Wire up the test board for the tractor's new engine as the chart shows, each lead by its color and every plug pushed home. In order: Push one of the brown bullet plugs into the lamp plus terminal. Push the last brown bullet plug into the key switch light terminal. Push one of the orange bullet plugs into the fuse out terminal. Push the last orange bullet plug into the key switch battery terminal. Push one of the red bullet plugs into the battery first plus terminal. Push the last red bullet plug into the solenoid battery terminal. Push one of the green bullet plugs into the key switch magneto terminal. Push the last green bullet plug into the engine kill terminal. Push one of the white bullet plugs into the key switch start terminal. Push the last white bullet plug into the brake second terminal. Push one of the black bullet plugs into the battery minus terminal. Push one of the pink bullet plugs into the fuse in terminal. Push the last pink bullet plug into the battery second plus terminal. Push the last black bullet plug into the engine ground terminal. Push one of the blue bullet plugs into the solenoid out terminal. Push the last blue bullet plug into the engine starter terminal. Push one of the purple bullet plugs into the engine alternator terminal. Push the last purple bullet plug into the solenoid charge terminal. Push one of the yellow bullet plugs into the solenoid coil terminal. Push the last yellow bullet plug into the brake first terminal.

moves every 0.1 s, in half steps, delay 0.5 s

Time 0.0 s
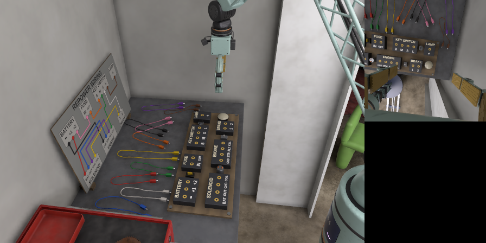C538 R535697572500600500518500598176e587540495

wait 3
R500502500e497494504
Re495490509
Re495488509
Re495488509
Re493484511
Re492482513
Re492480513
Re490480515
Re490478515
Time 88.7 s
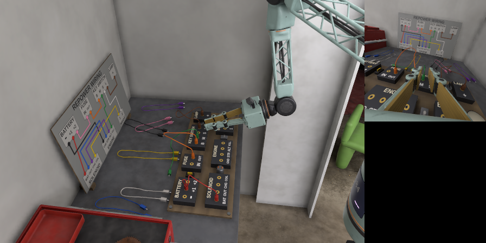C538 R521727535406533507506496600023e590584552

R483460492525492457500
R476466489525494455500
R464472482522494451500
R450478474516496452500
R438486467509500455500
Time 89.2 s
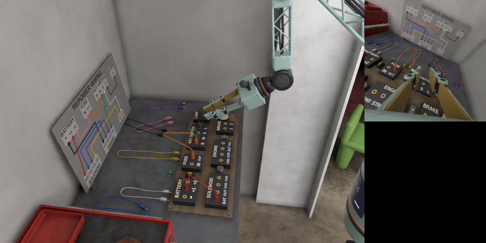C538 R520711535417555512496474597029e585547534

R429492462505504459500
R421496459498508466500
R420498455493514473500
R420498457489518477500
R407502451482528482500
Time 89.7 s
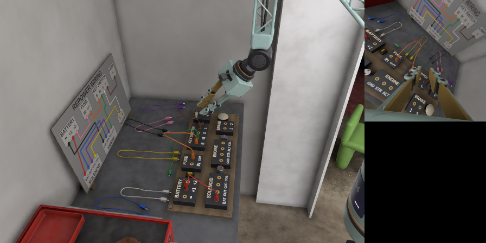C538 R512703531442579519476461589029e571519503

R397504446474540485500
R401510448468552488500
R411516450467560490500
R429524460467564492500
R446532472467566494500
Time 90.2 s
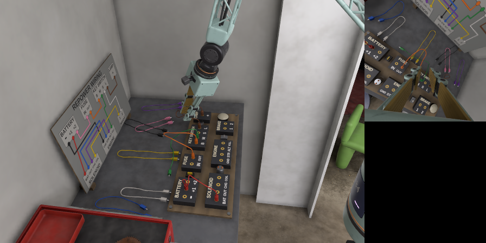C538 R492702520470593519474472592029e554514478

R464540482471570493500
R474548487473572491500
R483556492477572491500
R490560497478574489500
R496564498480574486500
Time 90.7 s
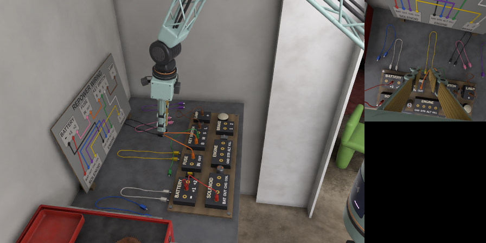C538 R467705506489599502521500598029e538526471

R496572500482574484500
R498580500486572482500
R500584500488566481500
R500574500492548487500
R502560502497528494500
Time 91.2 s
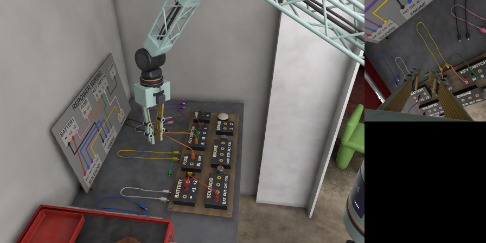C538 R460718502496599484579513560029e530544478

R502532500500512500500
R502512500
hold
hold
R513504492
